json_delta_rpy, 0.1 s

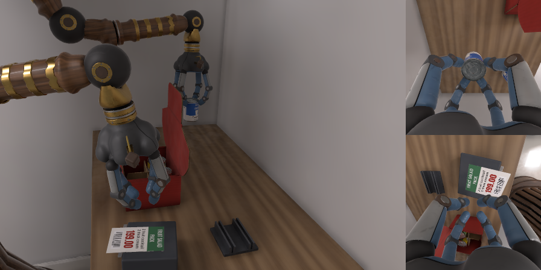R 493 -342 153, 21 0 -98, -69 71 -15, 32, tips 0 -26 179, 25 0 179, 0 25 178, -26 0 179. L 752 187 213, 0 -8 -100, -71 -70 5, 49, tips 0 45 179, 44 0 179, 0 -24 178, -25 0 178. Base. Camera 415 -928 532, 31 88 -37, 95 -31 6

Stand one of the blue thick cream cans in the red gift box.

{"left": {"position": {"x": 0.0, "y": 0.0, "z": -8.0}, "grip": 0.18}}
